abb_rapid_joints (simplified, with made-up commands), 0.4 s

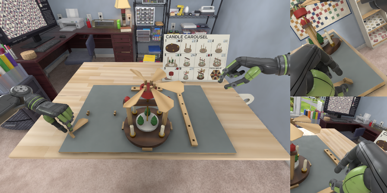R joints 78 76 -62 93 135 -62 -24, 471 -285 240, -2 55 -83, 71 59 37, 4, tips 15 33 124, 15 61 125, 6 44 74, -10 41 66, -22 39 59. L joints 57 61 -59 68 139 -102 -87, 399 324 54, -29 -41 -86, 9 89 -46, 9, tips 15 -30 124, 15 -64 126, 7 -44 74, -10 -40 66, -22 -40 59. Torso joints 424. Base. Head 0 42. Camera 106 0 501, 74 0 -67, 0 -100 0
T_ROB_R: MoveAbsJ [78.4,75.9,-61.8,93.3,135.0,-62.2,-24.3], v10, fine, tool0;
T_ROB_R: g_MoveTo 4.5;
T_ROB_R: Set_thumb [15.1,32.9,124.5];
T_ROB_R: Set_index [15.4,61.1,125.3];
T_ROB_R: Set_middle [6.1,43.6,74.1];
T_ROB_R: Set_ring [-10.1,40.6,65.7];
T_ROB_R: Set_little [-21.8,39.5,59.0];
T_ROB_L: MoveAbsJ [57.0,61.3,-59.0,67.9,139.2,-102.1,-86.6], v10, fine, tool0;
T_ROB_L: g_MoveTo 8.8;
T_ROB_L: Set_thumb [14.9,-29.8,124.2];
T_ROB_L: Set_index [15.5,-63.6,125.6];
T_ROB_L: Set_middle [6.7,-43.5,74.3];
T_ROB_L: Set_ring [-9.8,-39.9,65.9];
T_ROB_L: Set_little [-21.8,-39.6,59.1];
Set_torso [424.5];
Set_base [0.0,0.0,0.0];
Set_head [0.1,41.8];

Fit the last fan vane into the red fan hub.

T_ROB_R: g_MoveTo 4.7;
T_ROB_R: Set_thumb [15.0,32.9,124.4];
T_ROB_R: Set_index [16.1,60.9,125.3];
T_ROB_R: Set_middle [5.9,43.7,73.7];
T_ROB_R: Set_ring [-10.2,41.2,65.0];
T_ROB_R: Set_little [-21.5,39.5,58.2];
T_ROB_L: MoveAbsJ [55.6,61.6,-59.9,69.2,139.3,-100.0,-87.8], v40, fine, tool0;
T_ROB_L: g_MoveTo 9.3;
T_ROB_L: Set_thumb [14.7,-29.3,124.2];
T_ROB_L: Set_index [15.3,-64.3,125.6];
T_ROB_L: Set_middle [6.6,-43.6,73.6];
T_ROB_L: Set_ring [-9.9,-39.9,65.9];
T_ROB_L: Set_little [-21.6,-39.6,59.1];
Set_base [0.0,-0.1,0.0];
